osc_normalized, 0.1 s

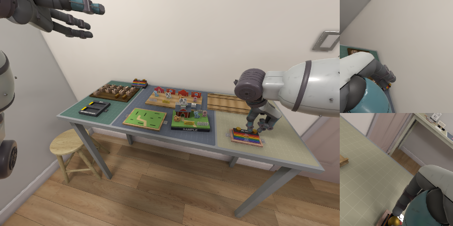R 700 -318 50, -1 -1 -100, 6 -100 1, 9, tips 22 37 153, 24 78 155, 9 55 84. L 657 299 446, 76 -62 -21, -54 -77 33, 119, tips 21 14 152, 30 -130 154, 6 -130 154. Base. Camera 250 12 456, 78 11 -62, 14 -99 0

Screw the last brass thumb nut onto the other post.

[0.000, 0.000, 0.000, 0.000, 0.000, 0.000, 0.72, 0.000, 0.000, 0.000, 0.000, 0.000, 0.000, 0.000, -0.006, 0.011, 0.000, 0.000, 0.000, 0.000, 0.000, 0.000, -1.00, 0.000, 0.000, 0.000, 0.000, 0.000, 0.000, 0.000, 0.000, 0.000, 0.000, 0.000, 0.000]
